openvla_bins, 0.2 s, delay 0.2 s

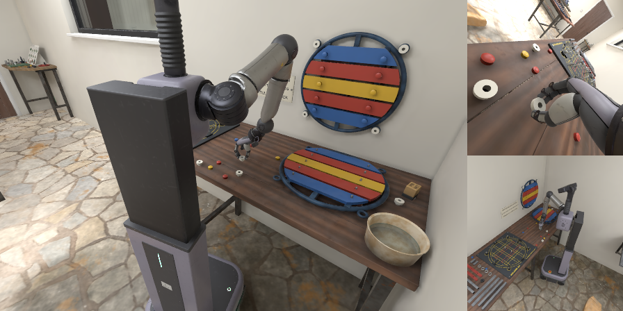R 41 5 1062, 0 86 51, -85 -27 45, 22, tips 12 21 104, 21 56 106, 5 56 105, -8 35 48. Base. Camera 594, 0 -86 -51

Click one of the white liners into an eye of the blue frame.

160 121 138 128 169 153 25 128 124 130 128 131 129 128 129 129 128 128 128 128 128 128
